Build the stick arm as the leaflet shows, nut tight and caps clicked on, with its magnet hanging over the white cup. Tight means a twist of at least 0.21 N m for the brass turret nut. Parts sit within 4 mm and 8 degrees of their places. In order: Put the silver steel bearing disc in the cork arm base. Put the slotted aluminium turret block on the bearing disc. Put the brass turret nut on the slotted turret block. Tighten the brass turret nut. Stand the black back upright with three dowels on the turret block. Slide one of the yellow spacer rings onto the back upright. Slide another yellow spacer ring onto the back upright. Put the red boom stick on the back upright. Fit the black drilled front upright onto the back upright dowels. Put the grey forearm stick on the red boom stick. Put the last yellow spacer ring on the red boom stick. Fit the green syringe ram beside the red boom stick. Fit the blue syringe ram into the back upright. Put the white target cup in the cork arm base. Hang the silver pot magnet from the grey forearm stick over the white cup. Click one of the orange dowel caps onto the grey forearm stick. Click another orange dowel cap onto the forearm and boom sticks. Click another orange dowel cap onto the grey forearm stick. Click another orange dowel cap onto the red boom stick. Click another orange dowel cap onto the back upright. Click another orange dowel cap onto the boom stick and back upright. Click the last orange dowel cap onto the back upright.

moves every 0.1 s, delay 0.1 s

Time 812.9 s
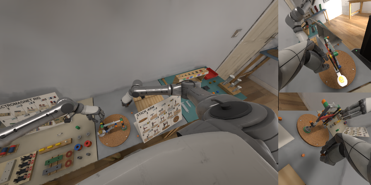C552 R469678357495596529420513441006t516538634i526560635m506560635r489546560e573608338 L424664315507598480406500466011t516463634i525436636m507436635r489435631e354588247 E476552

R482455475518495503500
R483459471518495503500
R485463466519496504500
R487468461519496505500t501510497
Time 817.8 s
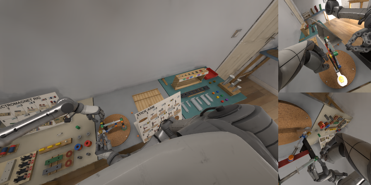C552 R438664290465500594419550470000t518545634i526557636m506552634r489547560e545644295 L424664315507598480406500466011t516463634i525436636m507436635r489435631e354588248 E476552

Rt492455501i494545500m500495453r500497507
Rt494460497i491536495r500499506
Rt496475495m502505486r500499506
Rr500499505
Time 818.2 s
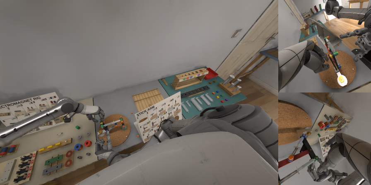C552 R438664290465500594419550470061t510498635i519606636m506544585r489544567e545644295 L424664315507598480406500466011t516463634i525436636m507436635r489435631e354588247 E476552

Rm501502497r500499503
Rt500502500i499498500m500502497
Rt501507501i499494501
Rt501510501i499491501
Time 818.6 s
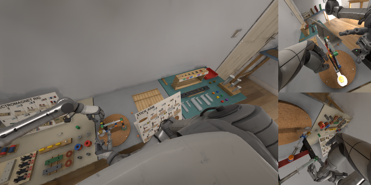C552 R438664290465500594419550470067t509494634i516606636m507547581r489543571e545644295 L424664315507598480406500466011t516463634i525436636m507436635r489435631e354588247 E476552

Rt502510500i500493499
Rt502510500
Rt501510500i500499498
Rt502510500i500497499
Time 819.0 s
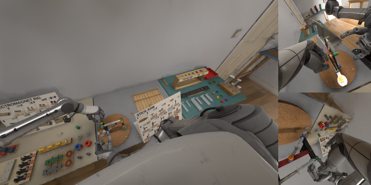C552 R438664290465500594419550470050t511506634i516598636m507547580r489543571e545644295 L424664315507598480406500466011t516463634i525436636m507436635r489435631e354588247 E476552

Rt502510500i500493500
Rt502510500i500490500
Rt502510500i500489500
Rt501509500i500489500
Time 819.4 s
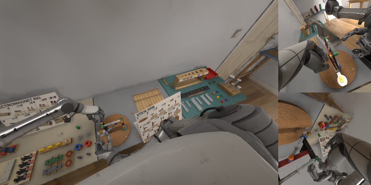C552 R438664290465500594419550470035t513517634i516590636m507547580r489543571e545644295 L424664315507598480406500466011t516463634i525436636m507436635r489435631e354588247 E476552

Rt501507500i500489500
Rt501506500i500489500
Rt501507500
Rt500502500i500494500
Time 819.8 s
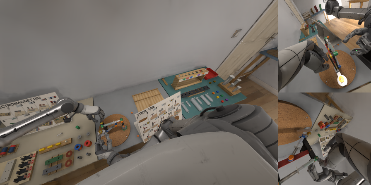C552 R438664290465500594419550470020t515526634i516576636m507547580r489543571e545644295 L424664315507598480406500466011t516463634i525436636m507436635r489435631e354588247 E476552

Rt501503500i500496500
Ri500496499m500500499
Rt501507498i501492498m500500497r500501497
Rt500501500i500499500m500501500r499500500
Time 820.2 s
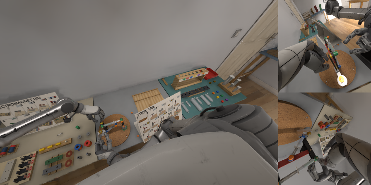C552 R438664290465500594419550470013t515530634i517571635m507547580r489543571e545644295 L424664315507598480406500466011t516463634i525436636m507436635r489435631e354588247 E476552

Rt500502500i500498500r499500500
Rt499497501i499503501m500500502r500500502
hold
Rt500499500
R503498498499500500500
R509493494495499498500
